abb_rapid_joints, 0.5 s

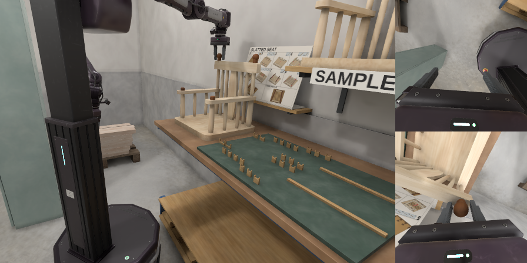R joints 76 10 3 16 -45 -91 -140, 713 -295 1157, 2 -1 -100, 10 100 -1, 42. L joints 44 43 -124 93 -33 -44 119, 187 269 758, -1 23 -97, -29 -93 -22, 110. Torso joints 925. Base. Camera -656 -798 1162, 86 40 -32, 43 -90 3
T_ROB_R: MoveAbsJ [76.1,10.5,3.4,16.1,-45.0,-91.4,-140.3], vmax, fine, tool0;
T_ROB_R: g_MoveTo 41.9;
T_ROB_L: MoveAbsJ [43.9,42.8,-123.8,93.1,-33.3,-44.5,118.8], vmax, fine, tool0;
T_ROB_L: g_MoveTo 110.0;
Set_torso [925.4];
Set_base [0.0,0.0,0.0];

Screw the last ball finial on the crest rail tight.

T_ROB_R: MoveAbsJ [77.6,10.8,2.3,13.4,-46.1,-89.9,-155.0], vmax, fine, tool0;
T_ROB_R: g_MoveTo 1.9;
T_ROB_L: MoveAbsJ [43.9,42.8,-123.8,93.2,-33.4,-44.5,118.8], vmax, fine, tool0;
Set_base [-0.1,-0.2,0.0];
